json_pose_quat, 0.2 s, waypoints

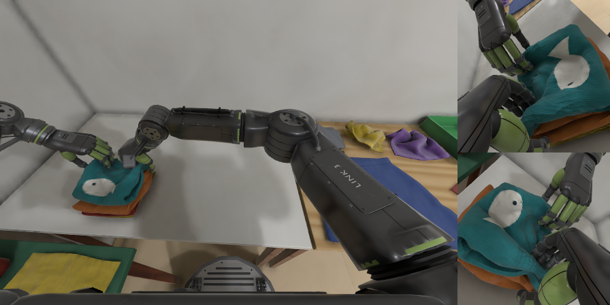R 404 286 875, 1 5 -100, 19 98 5, 46, tips 15 16 124, 21 77 126, 4 77 125, -12 77 122, -28 80 109. L 414 436 875, 1 -6 -100, -12 99 -6, 46, tips 15 -17 124, 21 -77 125, 4 -78 125, -12 -77 122, -27 -80 109. Base. Camera 101 4 1297, 66 0 -75, 0 -100 0
{"right": {"position": [0.404, 0.286, 0.875], "rotation": [0.000, 0.097, 0.995, 0.027], "gripper": 0.046, "thumb": [0.015, 0.016, 0.124], "index": [0.021, 0.077, 0.126], "middle": [0.004, 0.077, 0.125], "ring": [-0.012, 0.077, 0.122], "little": [-0.028, 0.080, 0.109]}, "left": {"position": [0.414, 0.436, 0.875], "rotation": [0.004, -0.062, 0.998, -0.030], "gripper": 0.046, "thumb": [0.015, -0.017, 0.124], "index": [0.021, -0.077, 0.125], "middle": [0.004, -0.078, 0.125], "ring": [-0.012, -0.077, 0.122], "little": [-0.027, -0.080, 0.109]}, "base": [0.000, 0.000, 0.000]}

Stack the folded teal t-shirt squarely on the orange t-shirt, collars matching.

{"right": {"position": [0.403, 0.282, 0.877], "rotation": [0.001, 0.097, 0.995, 0.013], "middle": [0.004, 0.078, 0.126], "ring": [-0.012, 0.078, 0.122]}, "left": {"position": [0.414, 0.440, 0.877], "rotation": [0.004, -0.062, 0.998, -0.017]}}
